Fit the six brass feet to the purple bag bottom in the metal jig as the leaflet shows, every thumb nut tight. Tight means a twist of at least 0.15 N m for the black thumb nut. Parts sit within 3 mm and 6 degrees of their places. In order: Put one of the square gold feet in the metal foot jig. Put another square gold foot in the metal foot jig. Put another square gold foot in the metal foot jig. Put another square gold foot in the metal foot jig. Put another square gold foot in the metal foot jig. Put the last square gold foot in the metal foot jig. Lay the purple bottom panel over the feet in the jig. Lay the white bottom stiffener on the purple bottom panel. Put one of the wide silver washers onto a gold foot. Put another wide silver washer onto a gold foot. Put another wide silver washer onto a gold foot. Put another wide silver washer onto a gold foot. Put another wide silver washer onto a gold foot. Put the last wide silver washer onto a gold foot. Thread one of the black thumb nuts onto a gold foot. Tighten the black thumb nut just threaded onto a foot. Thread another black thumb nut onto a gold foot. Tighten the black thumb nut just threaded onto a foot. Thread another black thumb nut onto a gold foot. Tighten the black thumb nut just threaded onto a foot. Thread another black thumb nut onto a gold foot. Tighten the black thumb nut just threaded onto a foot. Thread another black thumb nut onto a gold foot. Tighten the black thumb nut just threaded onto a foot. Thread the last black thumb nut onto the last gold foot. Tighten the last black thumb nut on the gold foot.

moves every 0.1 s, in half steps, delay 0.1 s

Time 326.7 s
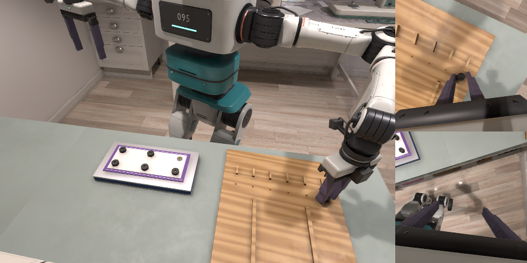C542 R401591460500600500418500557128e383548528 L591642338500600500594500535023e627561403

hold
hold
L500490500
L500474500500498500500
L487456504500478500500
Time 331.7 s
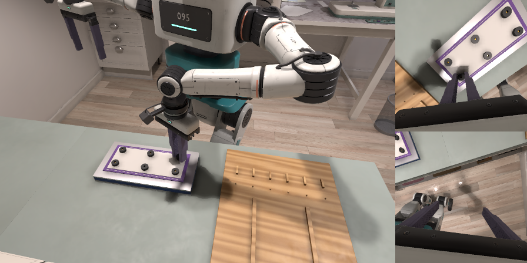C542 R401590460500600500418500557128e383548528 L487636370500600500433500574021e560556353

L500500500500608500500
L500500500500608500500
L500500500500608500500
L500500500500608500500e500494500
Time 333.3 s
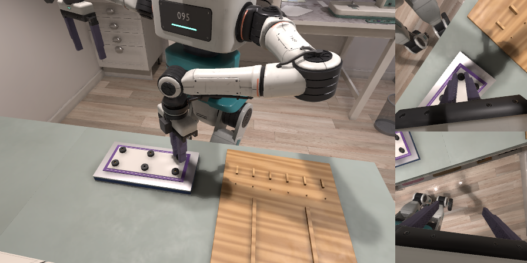C542 R401591460500600500418500557128e383548528 L488636370500600500551500414021e560555353

L500500500500564500509
hold
hold
L500500500500500500500
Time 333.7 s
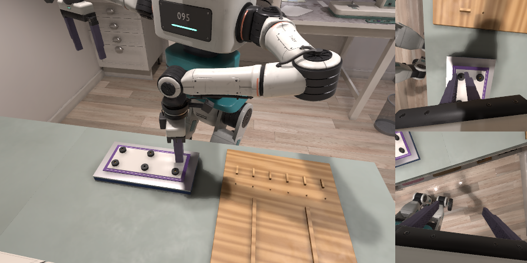C542 R401591460500600500418500557128e383548528 L488636370500600500504500400020e560555353

hold
L500500500500492500500
L500500500500454500500
L500500500500414500500e496496501
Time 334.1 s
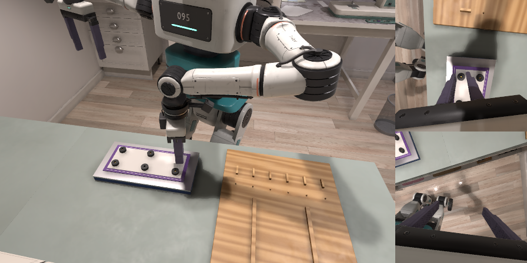C542 R401591460500600500418500557128e383548528 L488636370500600500506500400030e560555353

L500500500500396500500
L500500500500392500500
L500500498500392500500
L500500500500392500500
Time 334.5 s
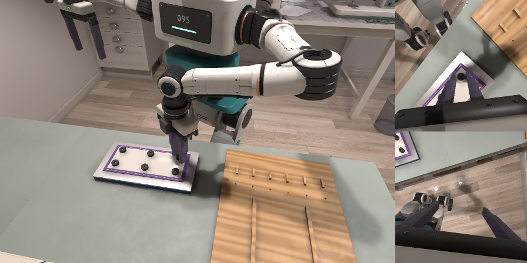C542 R401590460500600500418500557128e383549528 L487636370500600500579500438030e560555353

L500500500500392500500
L500500500500392500500e498496500
L500500500500392500500
L500502500500394500500
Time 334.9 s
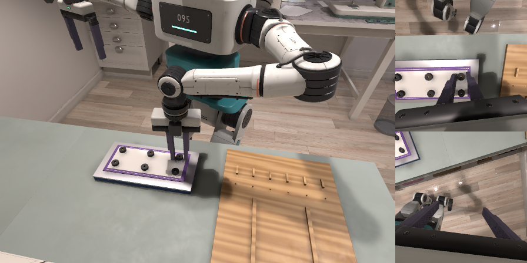C542 R401590460500600500418500557128e383548528 L488636370500600500600500506030e560555353

L500502500500394500500
L498498500500392500500e500498500
L500500500500392500500
L500500500500392500500
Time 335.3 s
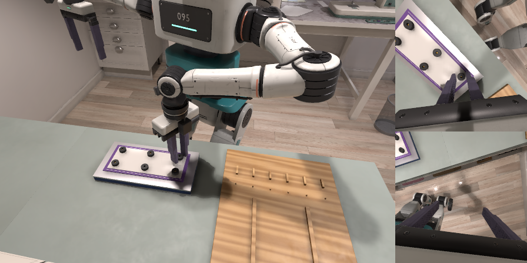C542 R401591460500600500418500557128e383548528 L487636370500600500563500578030e559556353

L500500500500392500500
L500500500500394500500e500498500
L500500500500394500500
L500500500500392500500
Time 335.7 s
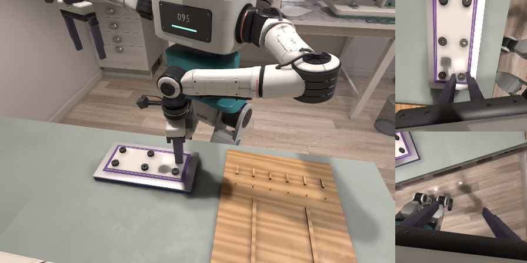C542 R401590459500600500418500557128e383548528 L487636370500600500476500597030e559556353

L502500500500392500500
L502500500500392500500e502496500
L500500500500392500500
L498500500500394500500
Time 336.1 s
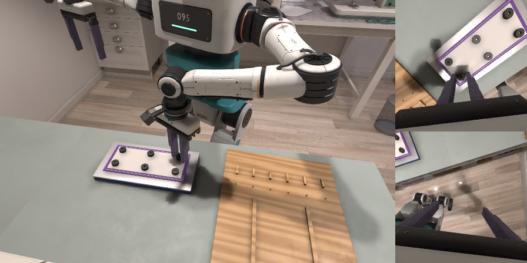C542 R401590460500600500418500557128e383548528 L488636370500600500412500547030e560556353

L500500500500394498500
L500500500500392498500e498498500
L500500500498392500500
L500500500498400500470
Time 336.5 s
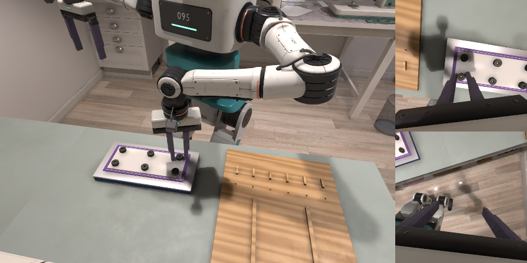C542 R401591460500600500418500557128e383548528 L487636370500600500403500477030e560557353

L500500500500438500500
hold
L500500500500496500500
hold
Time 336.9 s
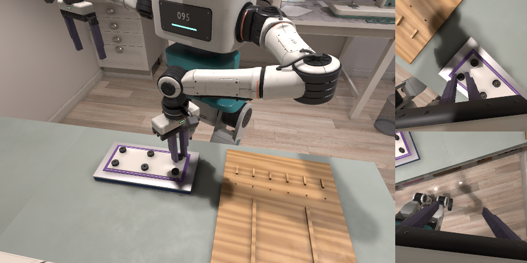C542 R401591460500600500418500557128e383548528 L488636370500600500425500434020e560557353

hold
hold
hold
L500500500500548500500
L500500500500594500500
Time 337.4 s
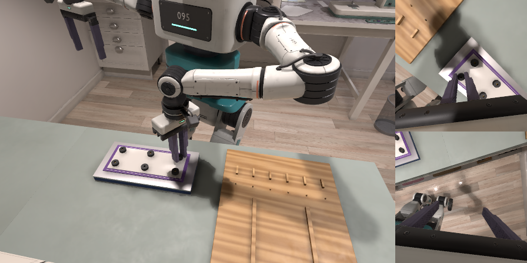C542 R401591460500600500418500557128e383548528 L487636370500600500416500446020e560557353

Re502500500 L500500500500608500500e498494500
L500500500500608500500
L500500500500608500500
L500500500500608500500
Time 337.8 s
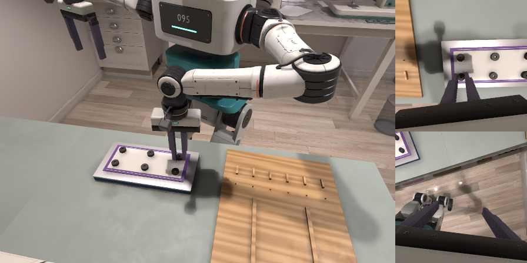C542 R401591460500600500418500557128e384548528 L487636370500600500401500515020e560557353

L500500500500608500500e500494500
L500500500500610500500
L500500500500610500500
L500500500500608500500
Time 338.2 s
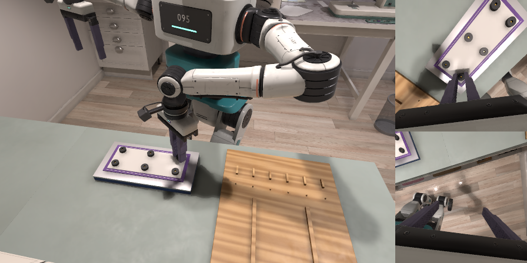C542 R401591460500600500418500557128e384548528 L487636370500600500455500589020e560556353

L500500500500608500500e500494500
L500500500500608500500
L500500500500608500500
L500500500500608500500
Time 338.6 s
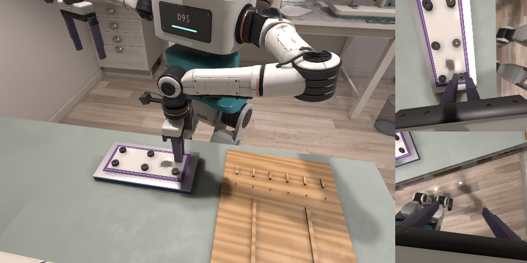C542 R401591460500600500418500557128e384548528 L487636370500600500525500597020e560556353

L500500498500610500500
L500500498500610500500e500496500
Re498504498 L500500498500608500500
L500500500500608500500
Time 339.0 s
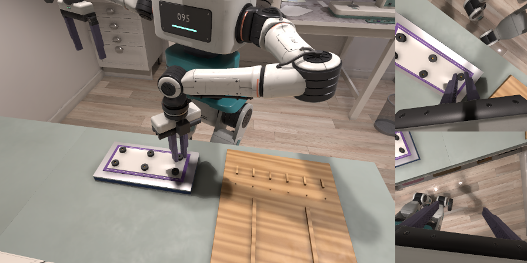C542 R401590460500600500418500557128e384548528 L487636370500600500593500536020e560556353

L500500500500608500500
L500500500500608500500e498496500
L500500500500608500500
L500500500500610500500
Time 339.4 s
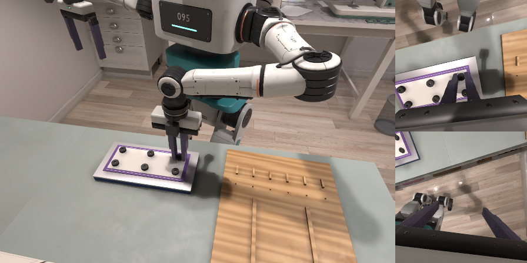C542 R401590460500600500418500557128e384548528 L488636370500600500590500455020e560555353

L500500500500610500500e500494500
L500500500500608500500
L500500500500608500500
L500500500500602500510
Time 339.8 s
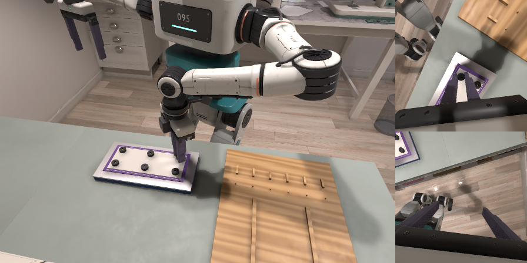C542 R401591460500600500418500557128e384548528 L488636370500600500537500407020e559555353

L500500500500562500509
L500500500500520500500
hold
L500500500500492500500
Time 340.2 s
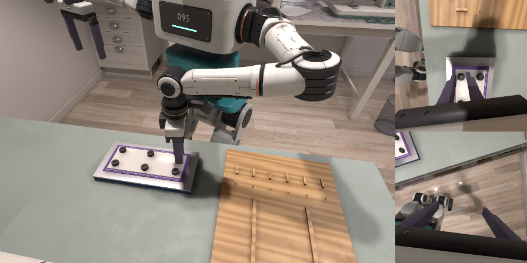C542 R401591460500600500418500557128e383548528 L487636370500600500499500400029e559555353

L500500500500454500500
L500500500500412500500e500496500
L500500500500394500500
L500500500500392500500
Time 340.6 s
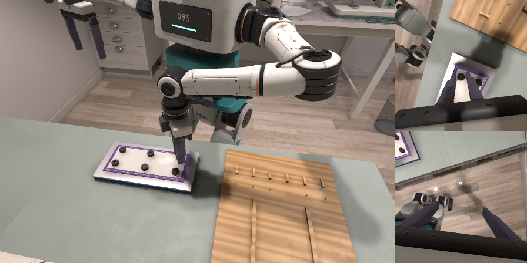C542 R401590460500600500418500557128e383548528 L487636370500600500552500415029e559555353

L500502500500392500500
L500500500500392500500e502496500
L500498500500392500500
L500498500500392500500
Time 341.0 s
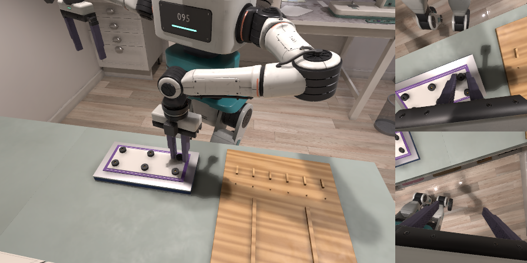C542 R401591460500600500418500557128e384548528 L488636370500600500596500471029e560555353

L500500500500392500500
L500502500500392500500
L500500500500392500500e500500500
L500500500500392500500
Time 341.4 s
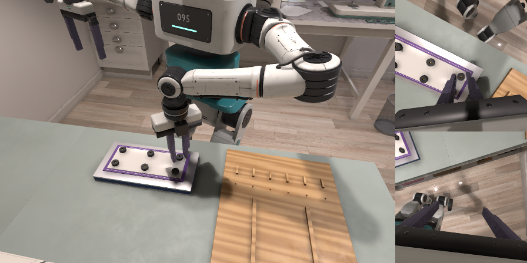C542 R401590460500600500418500557128e383548528 L488636370500600500580500560029e560556353

L500500500500392500500
L500500500500392500500e500500500
L500500500500392500500
L500500500500392500500
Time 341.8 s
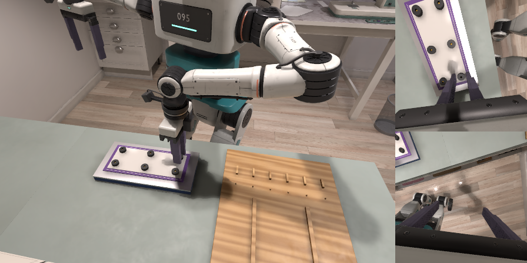C542 R401591460500600500418500557128e384548528 L487636370500600500509500600029e560556353

L500500500500392500500e502498500
L500500500500392500500
L500500500500392500500
L500500500500392500500
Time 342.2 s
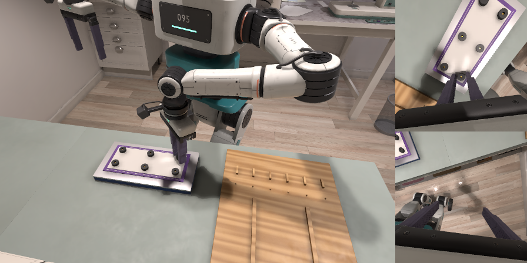C542 R401591460500600500418500557128e383549528 L487636370500600500441500580029e560556353

L500500500500392500500e500498500
L500500500500392498500
L500500500500392498500
L500500500500392500500
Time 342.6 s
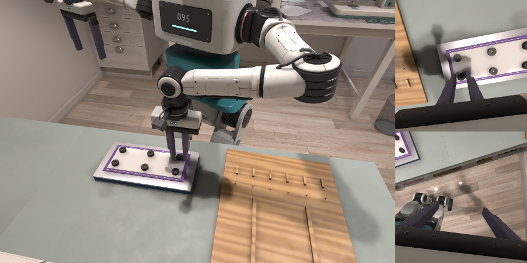C542 R401591460500600500418500557128e383548528 L487636370500600500400500500029e560557353

L500500500500392500500e502498500
L500500500500400500471
L500500500500438500500
L500500500500478500500
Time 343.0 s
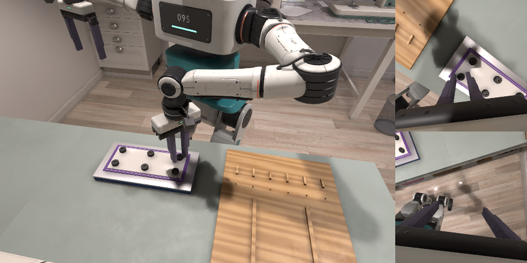C542 R401591460500600500418500557128e383549528 L487636370500600500423500437029e560557353

hold
hold
hold
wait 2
L500500500500546500500
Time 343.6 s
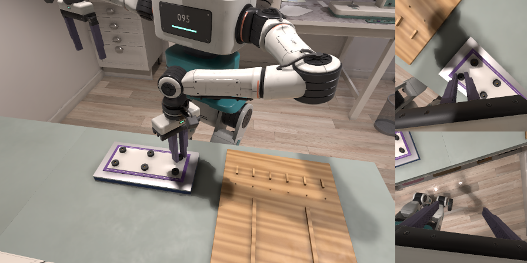C542 R401591460500600500418500557128e383549528 L487636370500600500424500435020e560557353

L500500500500592500500
L500500500500608500500e498494500
L500500500500608500500
L500500500500608500500
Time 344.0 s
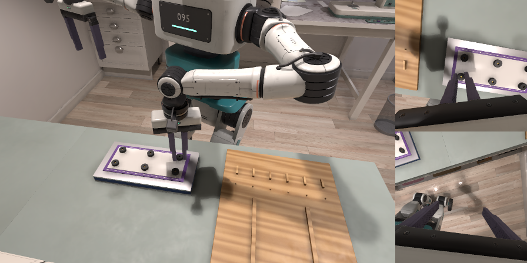C542 R401590459500600500418500557128e383548528 L487636370500600500400500496020e560557353

L500500500500608500500
L500500500500610500500
L500500500500610502500e502494500
Re500502500 L500500500500608502500
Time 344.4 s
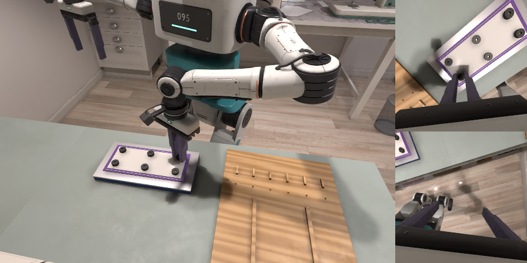C542 R401590460500600500418500557128e384548528 L487636370500600500438500579020e560556353

L500500500500608500500
L500500500500608500500e500496500
L500500500500608500500
L500500500500610500500
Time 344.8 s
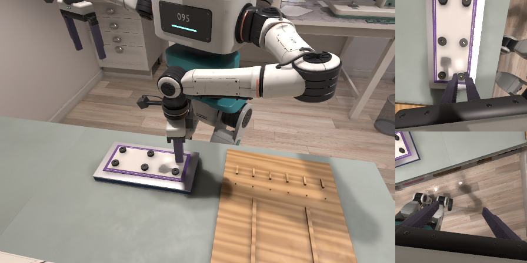C542 R401590460500600500418500557128e384548528 L487636370500600500516500599020e560556353

L500500500500610500500
L500500500500608500500
L500500500500608500500e500494500
L500500500500608500500
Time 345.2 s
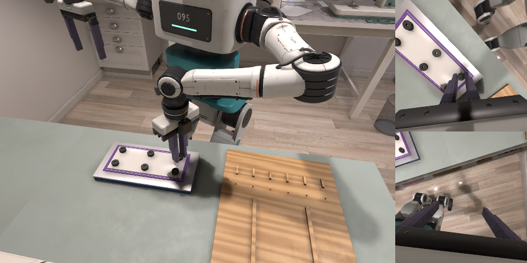C542 R401591460500600500418500557128e384548528 L488636370500600500584500554020e559556353

L500500500500608500500
L500500500500608500500
L500500500500610500500
L500500500500610500500e500494500
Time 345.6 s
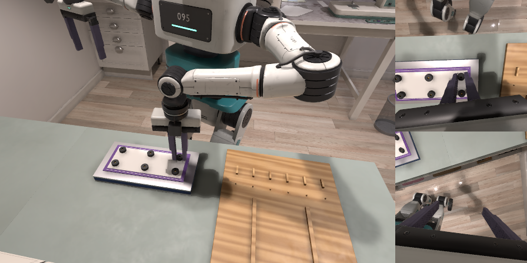C542 R401591460500600500418500557128e384548528 L488636370500600500596500473020e560556353

L500500500500608500500
L500500500500608500500
L500500500500608500500
L500500500500608500500
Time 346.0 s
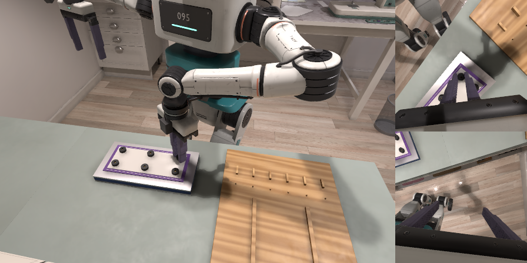C542 R401591460500600500418500557128e384548528 L488636370500600500554500416020e560555353

L500500500500602500510e494494501
L500500500500562500509
L500500500500520500500
L500500500500504500500
